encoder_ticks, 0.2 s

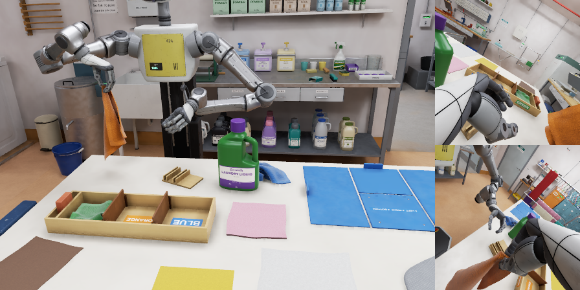R joints 67 53 -38 108 111 -84 -31, 578 -119 394, 0 0 -100, -17 98 0, 0, tips 17 42 135, 18 57 136, 6 53 135, -11 51 131. L joints 16 52 -64 133 -32 -55 152, 499 92 211, 43 -80 -43, -88 -47 0, 32, tips 15 -27 134, 25 -74 135, 6 -75 135, -11 -75 131. Torso joints 892. Base. Camera 1935 547 746, -91 -14 -40, -14 99 -4
2815,2655,1610,3278,3309,1097,1694,0,17,42,135,18,57,136,6,53,135,-11,51,131,2232,2639,1317,3557,1685,1424,3772,32,15,-27,134,25,-74,135,6,-75,135,-11,-75,131,892,0,0,2048

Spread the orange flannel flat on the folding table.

2816,2652,1611,3274,3314,1091,1684,0,20,68,125,21,40,130,6,48,132,-11,51,131,2234,2636,1316,3556,1686,1421,3770,31,14,-27,134,25,-75,135,6,-75,135,-11,-75,131,892,0,0,2048
